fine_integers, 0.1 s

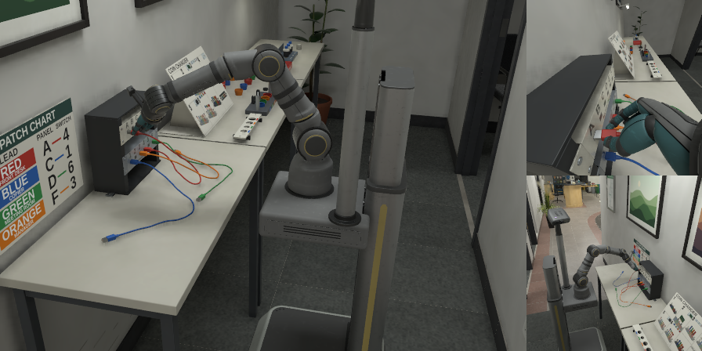R 596 38 199, 74 2 -68, -19 -95 -24, 1, tips 9 30 104, 17 50 106, 6 38 53. Base. Camera -102 1437 797, 19 -88 -44, -98 -22 2
59618,3772,19852,-27220,4153,-11905,86,939,3044,10359,1667,4971,10557,576,3809,5277,0,0,0

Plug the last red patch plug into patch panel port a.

58516,3891,19842,-27230,4129,-11901,0,1512,4905,9627,1661,3046,9694,576,3761,5312,9,1,0
